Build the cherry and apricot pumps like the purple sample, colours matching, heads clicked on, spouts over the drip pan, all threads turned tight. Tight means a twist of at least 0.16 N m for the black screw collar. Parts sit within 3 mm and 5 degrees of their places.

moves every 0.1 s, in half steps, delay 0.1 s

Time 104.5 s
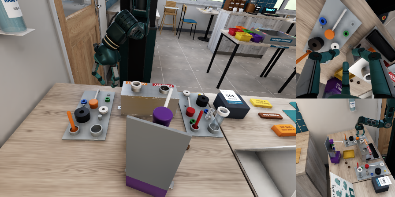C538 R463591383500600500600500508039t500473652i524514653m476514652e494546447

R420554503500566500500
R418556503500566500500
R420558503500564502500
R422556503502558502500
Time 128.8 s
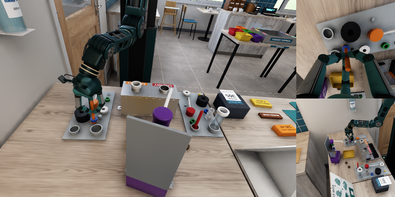C538 R455600353500600500565500576007t500490651i513507652m490506652e488543430

R537402524500494500500t500506497i487493493m513494493
R550408537502490500500t500507496i485493492m514493492
R565420545502488500500i484492491m515493491
R574430552502484500500i484492491m515493491
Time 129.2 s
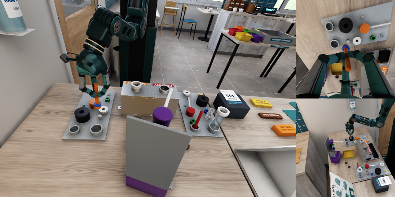C538 R462583358499600499562501578007t500491651i513507652m491505652e490544433

R581440558502482498500i485493492m515493491
R585450561502478498500i485493492m515493491
R589462563502474498500i485493492m515493491
R589472563502472500500i485493492m515494492
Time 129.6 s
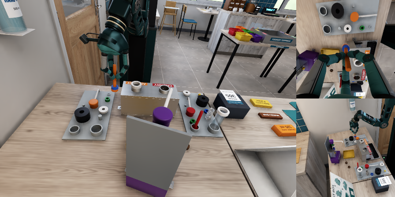C538 R478570369500600499551501586006t500491651i513507652m491505652e494546441

R579486556502474500500i485493492m515494492
R561502542502478498500i485493492m515494491
R537510526502486498500i484493492m515494491
R515508510i484493492m515494491
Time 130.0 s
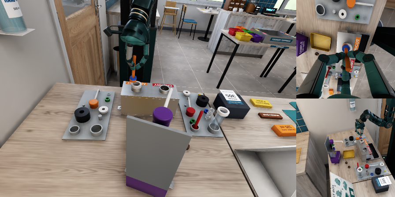C538 R494566380499600500535500594006t500491651i513507652m491505652e495546450

Ri484493492m515494492
Ri484493492m515494492
R500500500i484493492m515495492
R502502498502500500500i484493492m516494491
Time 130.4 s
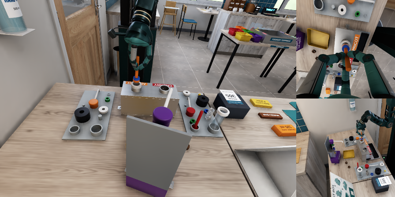C538 R496567381500600500533500594006t500491651i513507652m491505652e495546452

R501506494508500501500i484493492m516494491
R501512492508500501500i484493491m516495491
R499518494i484494491m516495491
R500522498i484494491m516495491
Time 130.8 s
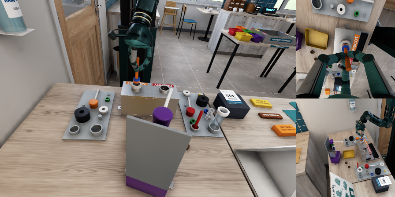C538 R496569381500600504533496594006t500491651i512507653m491505652e495546450

R500522500t500506497i484494491m516495491
R500528502i484494491m516495491
R500546500i484494492m516495492
R498560498t500507497m513492493
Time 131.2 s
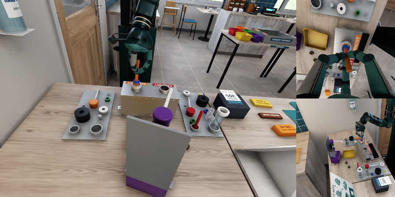C538 R496572381500600504533497594006t500492650i513507652m491505651e495546451

R498562496
R498550496t500503499m514492492
R498522498
Rm514493491
